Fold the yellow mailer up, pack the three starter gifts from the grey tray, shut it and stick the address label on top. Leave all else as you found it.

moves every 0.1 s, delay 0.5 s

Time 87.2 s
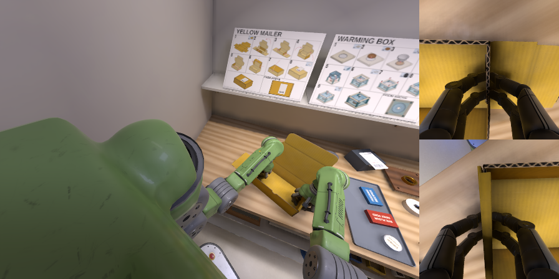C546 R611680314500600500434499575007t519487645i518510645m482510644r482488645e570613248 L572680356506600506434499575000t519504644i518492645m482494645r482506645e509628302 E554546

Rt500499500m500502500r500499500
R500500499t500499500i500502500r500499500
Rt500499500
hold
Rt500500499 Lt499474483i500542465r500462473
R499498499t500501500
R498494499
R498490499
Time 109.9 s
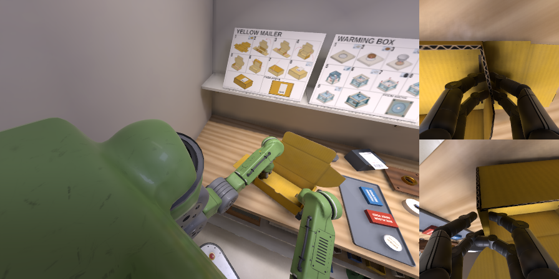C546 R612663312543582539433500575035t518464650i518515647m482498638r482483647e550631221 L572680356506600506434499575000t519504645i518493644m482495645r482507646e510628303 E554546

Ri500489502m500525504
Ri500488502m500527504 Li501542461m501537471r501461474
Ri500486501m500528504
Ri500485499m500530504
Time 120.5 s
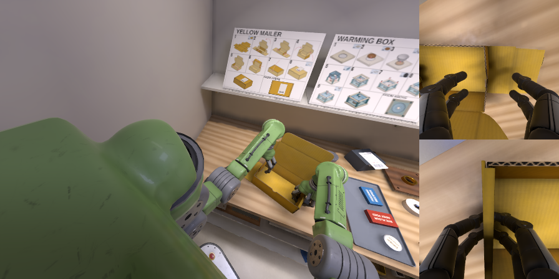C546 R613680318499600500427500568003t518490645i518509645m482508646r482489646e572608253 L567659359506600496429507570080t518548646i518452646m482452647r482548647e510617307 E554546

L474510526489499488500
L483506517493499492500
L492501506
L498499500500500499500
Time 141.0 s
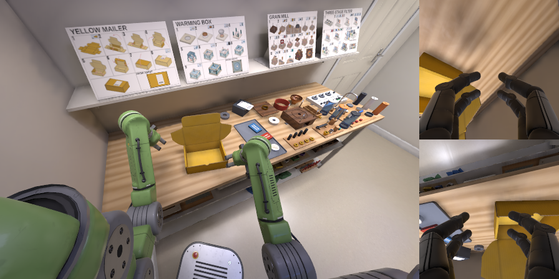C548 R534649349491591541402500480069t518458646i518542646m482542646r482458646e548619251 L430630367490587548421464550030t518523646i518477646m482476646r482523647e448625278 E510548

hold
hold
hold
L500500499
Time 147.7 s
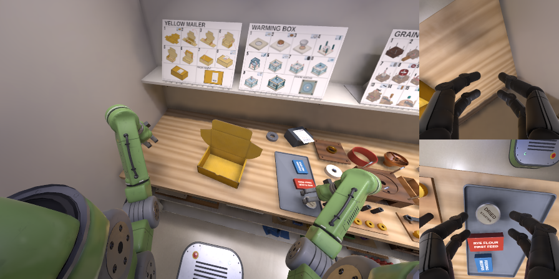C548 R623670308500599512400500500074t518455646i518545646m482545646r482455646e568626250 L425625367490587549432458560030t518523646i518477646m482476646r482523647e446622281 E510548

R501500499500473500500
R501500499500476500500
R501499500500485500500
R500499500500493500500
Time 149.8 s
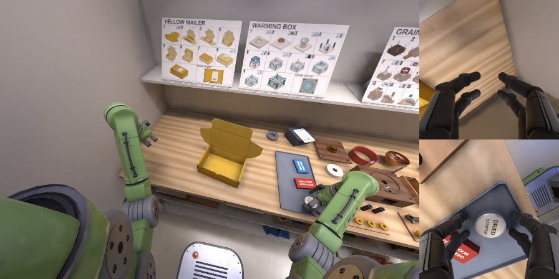C548 R624678308491599508429500430074t518455646i518545646m482545646r482455646e572629254 L425623367490587549432458560030t518523646i518477646m482476646r482523647e445621281 E510548

Rt500505500i500495500m500495500r500505500
Rt500505500i500495500m500495500r500505500
Rt500505500i500495500m500495500r500505500
Rt500505500i500495500m500495500r500504500
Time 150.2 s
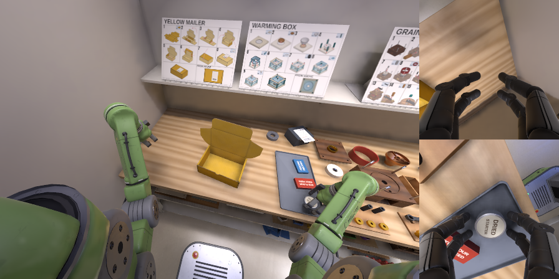C548 R624678308491599508429500430063t518461646i518539646m482540646r482461646e572629253 L425623367490587549432458560030t518523646i518477646m482476646r482523647e445621281 E510548

Rt500505500i500496500m500495500r500504500
Rt500505500i500495500m500495500r500504500
Rt500499500i500499500m500500499r500504500
Rt500503499i500495499m500494499r500504499
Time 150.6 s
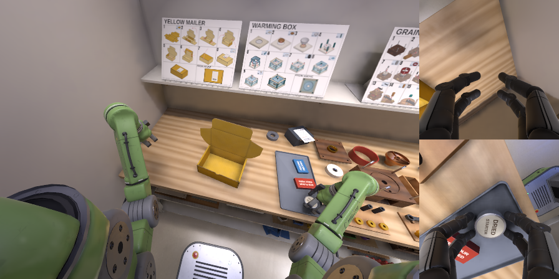C548 R624678308491599508429500430049t518468646i518533646m482534647r482467646e572629254 L425623367490587549432458560030t518523646i518477646m482476646r482523647e445621281 E510548

Rt500509497i500488497m500486496r500512497
Rt500515496i500480495m500479495r500519495
Rm500479494
Ri500481495r500519495
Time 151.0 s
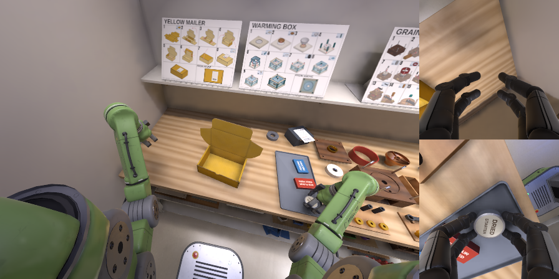C548 R624678308492599508429500430044t518471647i518530646m482531647r482470646e572629254 L425623367490587549432458560030t518523646i518477646m482476646r482523647e445621281 E510548

hold
Rm500481495
hold
R499497500
R497484500
R494470502
R486465505500504500500
R475469509499508500500
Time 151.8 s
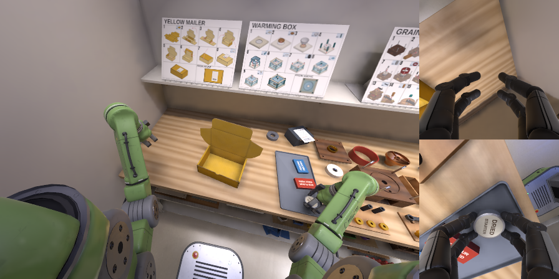C548 R624678308491599508429500430040t519472646i518528646m482529646r482471646e572629253 L425623367490587549432458560030t518523646i518477646m482476646r482523647e445621281 E510548

R465478514499516500500
R459487518499523500500
R456493519499526500500
R455494519499526500500
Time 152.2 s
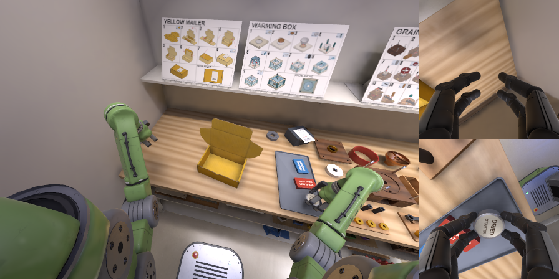C548 R623670309492599509428500430040t519472646i518528646m482529646r482471646e572627254 L425623367490587549432458560030t518523646i518477646m482476646r482523647e445621281 E510548

R455494519500526501500
R455495519500526501500
R456495519500526501500
R456494519501526500500
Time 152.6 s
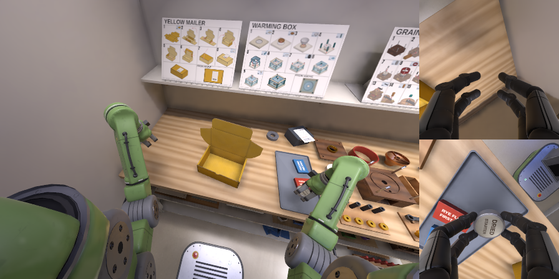C548 R606661317496599509410500456040t519472646i518528646m482529646r482472646e564621252 L425623367490587549432458560030t518523646i518477646m482476646r482523647e446621281 E510548

R456494518501525500500
R455494518502525501500e491495507 Le500499500
R455495519502525501500e491499511 Le500498500
R455496519502523501500e491500515 Le500498500
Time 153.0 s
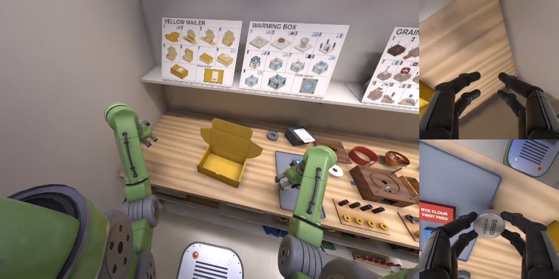C548 R589660325499600509401500489040t519472646i518528646m482529646r482472646e559619251 L425623367490587549432458560030t518523646i518477646m482476646r482523647e446621281 E510548

R454497520501514501500
R453498521
R453499521
R452499520
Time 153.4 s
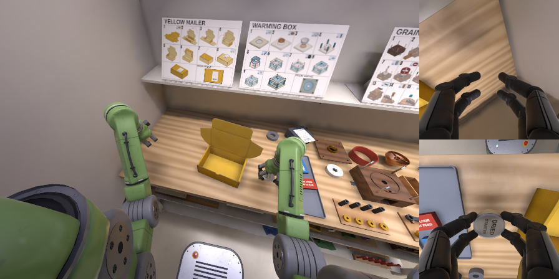C548 R570657333503599511403501526040t519472646i518528646m482529646r482472646e554616253 L425623367490587549432458560030t518523646i518477646m482476646r482523647e446621281 E510548

R452498520501500500500
R452499520
R453499521
R453499521
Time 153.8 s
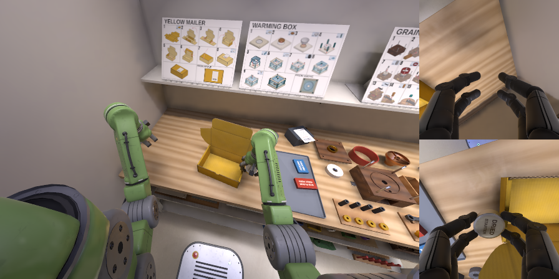C548 R550657342505599510409500542040t519472646i518528646m482529646r482472646e550615260 L425623367490587549432458560030t518523646i518477646m482476646r482523647e446620280 E510548

R455499520
R459499517
R474498511
R489498505
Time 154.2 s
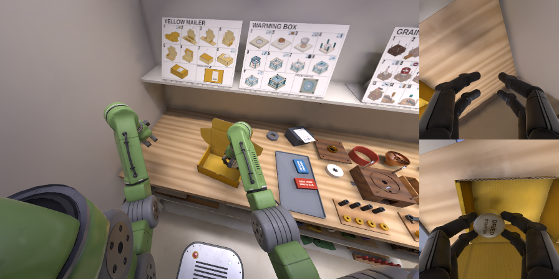C548 R529657351506599511409501542040t519472646i518528646m482529646r482472646e543611270 L425623367490587549432458560030t518523646i518477646m482476646r482523647e446620280 E510548

hold
hold
hold
R501500499
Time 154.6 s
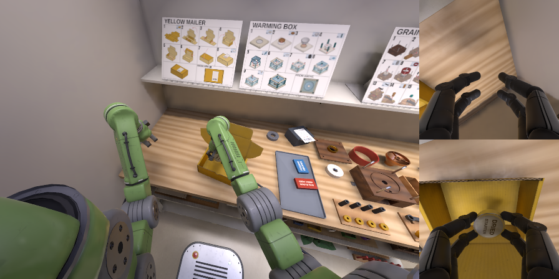C548 R510656359506599510409501542040t519472646i518528646m482529646r482472646e534606280 L425623367490587549432458560030t518523646i518477646m482476646r482523647e446620280 E510548

hold
hold
R502517501
R504535504
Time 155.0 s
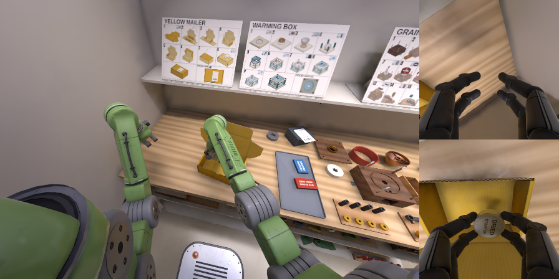C548 R509656360505599511409500542040t519472646i518528646m482529646r482472646e533605282 L425623367490587549432458560030t518523646i518477646m482476646r482523647e446620280 E510548

R504543505
R503539505
R502531502
R501519500
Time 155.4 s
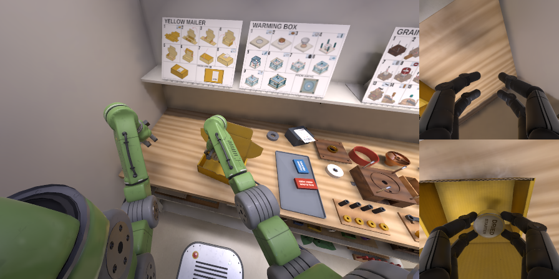C548 R509659361505599511409500542040t519472646i518528646m482529646r482472646e533607282 L425623367490587549432458560030t518523646i518477646m482476646r482523647e446620280 E510548

R501508499
R501502498
hold
hold
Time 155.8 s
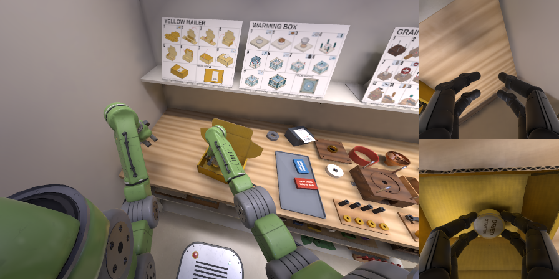C548 R510674363506599510409501542040t519472646i518528646m482529646r482472646e533611283 L425623367490587549432458560030t518523646i518477646m482476646r482523647e446620280 E510548

hold
hold
hold
hold
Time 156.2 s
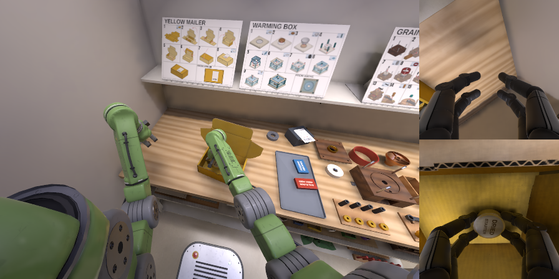C548 R510678363505599511409500542040t519472646i518528646m482529646r482472646e533613283 L425623367490587549432458560030t518523646i518477646m482476646r482523647e446620280 E510548

hold
Rt500507499i501490498m501490498r501510498
Rt500499500i500499500m500499500r500501500
Ri500501500m500501500r500499500
Rt500499500i500502500m500502500r500499500
Rt500499500i500502500m500502500r500499500
Rt500498500i500503500m500502500r500498500
Rt500490500i500510500m500509500r500491500
Rt500485500i500517500m500514500r500484500
Ri500519500m500512500r500487500
Ri500516499r500493500
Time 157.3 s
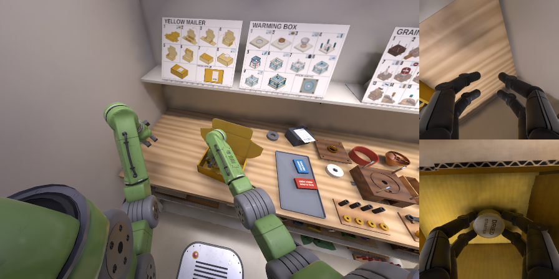C548 R510678363505599511409500542044t519470646i518530646m482531646r482469646e533614283 L425623367490587549432458560030t518523646i518477646m482476646r482523647e446620280 E510548

Ri500510499
Ri500499500
Ri500495501
Ri500493501
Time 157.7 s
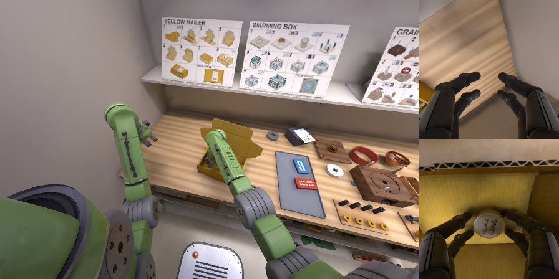C548 R510678363505599511409500542067t519459647i518541646m482541647r482459647e533614283 L425623367490587549432458560030t518523646i518477646m482476646r482523647e446620280 E510548

R501487497
R499465494
R501451492
R507452489
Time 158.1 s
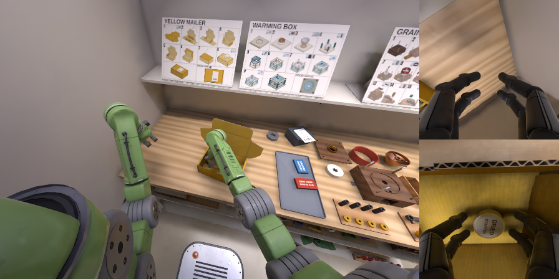C548 R510678363505599511409500542081t519455646i518551646m482545646r482455647e533614283 L425623367490587549432458560030t518523646i518477646m482476646r482523647e446620280 E510548

R520465485
R535481481
R547493478499500500500
R552498476
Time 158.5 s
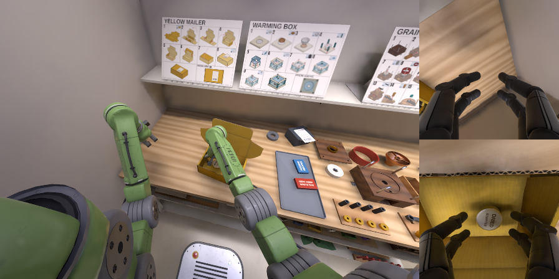C548 R510666361505599512409500542076t519455646i518546647m482545646r482455647e533610281 L425623367490587549432458560030t518523646i518477646m482476646r482523647e446620280 E510548

R554499475
R553500475
R553500475
R553500476
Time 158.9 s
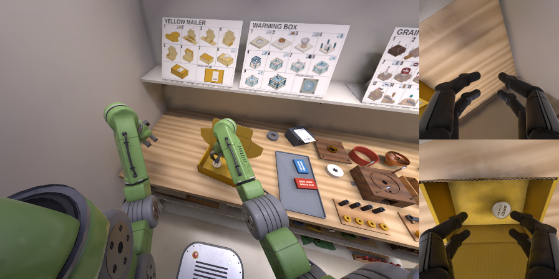C548 R520656355505599512409499542076t519455646i518546647m482545646r482455647e538608276 L425623367490587549432458560030t518523646i518477646m482476646r482523647e446620280 E510548

R554500480499499499500
R554502487499498499500
R554503497499496500500
R555505507500494500500
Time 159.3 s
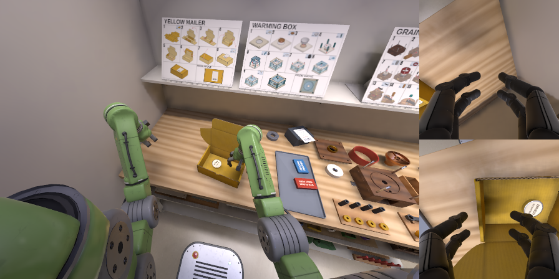C548 R542656346504599512409499542075t519455646i518546647m482545646r482455647e546611265 L425623367490587549432458560030t518523646i518477646m482476646r482523647e446620280 E510548

R555505513500492499500
R555505515500492499500
R555505516500492499500
R555505516501492499500
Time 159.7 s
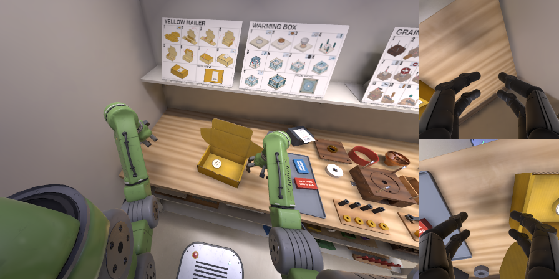C548 R565657339504599511408499540075t519455646i518546647m482545646r482455647e552613258 L425623367490587549432458560030t518523646i518477646m482476646r482523647e446620281 E510548

R555504515501491499500
R554504515501491499500
R554505516501492499500
R554505516501492498500
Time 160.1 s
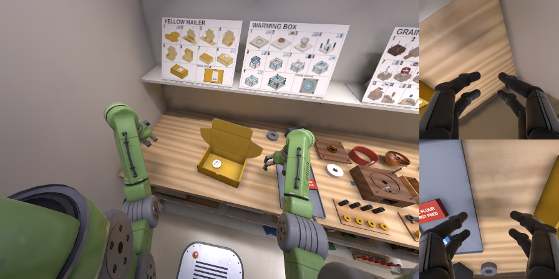C548 R588659345502599511404499529075t519455646i518546647m482545646r482455647e560614265 L425623367490587549432458560030t518523646i518477646m482476646r482523647e446620280 E510548

R552509515501493498500
R546515513502495499500
R534515509502497499500
R518508504
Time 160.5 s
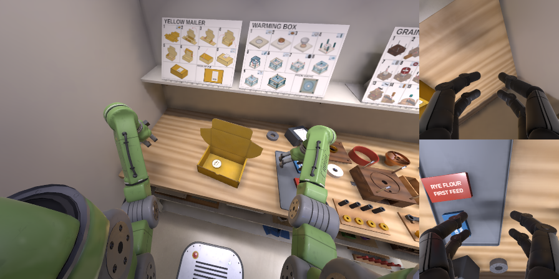C548 R611662352500599511401499516075t519455646i518546647m482545646r482455647e572611276 L425623367490586549432458560030t518523646i518477646m482476646r482523647e446620280 E510548

R506502501
R500500500
hold
hold
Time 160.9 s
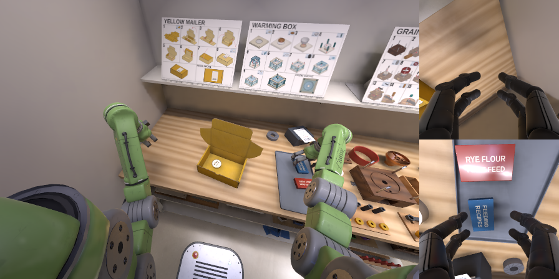C548 R631667358499599511400498507075t519455646i518546647m482545646r482455647e586605286 L425623367490586549432458560030t518523646i518477646m482476646r482523647e445620280 E510548

hold
hold
R499499499
R498499499
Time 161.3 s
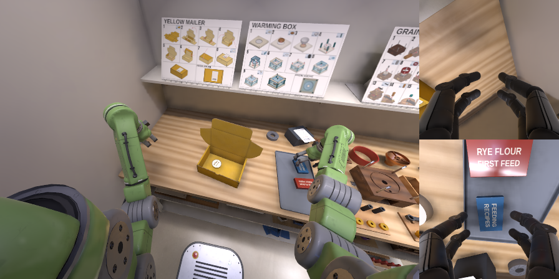C548 R635668359500599512400499507075t519455646i518546647m482545646r482455647e589604288 L425623367490586549432458560030t518523646i518477646m482476646r482523647e445620280 E510548

hold
hold
hold
R499507502
R498516504
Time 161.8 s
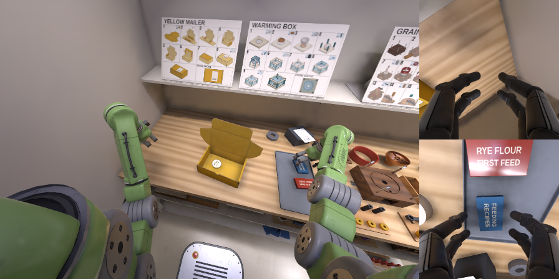C548 R634669359500599512400500507075t519455646i518546647m482545646r482455647e589604288 L425623367490587549432458560030t518523646i518477646m482476646r482523647e445620280 E510548

R498521503
R499520501
R499512499
R499504498
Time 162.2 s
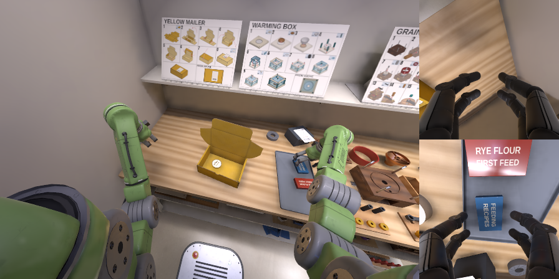C548 R634669359501599512400500507075t519455646i518546647m482545646r482455647e589605288 L425623367490587549432458560030t518523646i518477646m482476646r482523647e445620280 E510548

hold
hold
Rt500503500i500497500m500497500r500503500
Rt500505500i500495500m500495500r500505500
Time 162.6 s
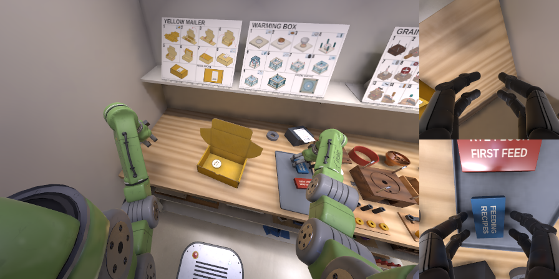C548 R634677360500599512400499507075t519455646i518546647m482545646r482455647e589606290 L425623367490587549432458560030t518523646i518477646m482476646r482523647e445620280 E510548

Rm500495500r500505500
Rt500505500i500495500m500495500r500505500
Rt500505500i500495500m500495500r500505500
Rt500505500i500495500m500495500r500505500
